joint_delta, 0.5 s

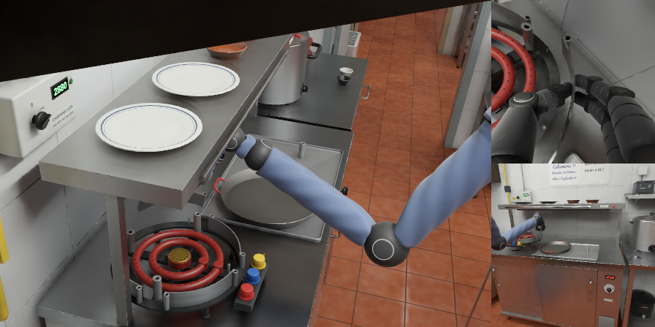R joints 30 -2 39 90 -27 -75 55, 958 -531 149, 70 -1 -72, 27 -92 28, 0, tips 0 -10 175, 15 8 177, -15 8 177. Torso joints 938. Base. Camera 944 821 1070, -13 -85 -51, -99 12 5

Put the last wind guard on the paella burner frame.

R631484646343404377458500t500526485i500480490m500480490 B500500500
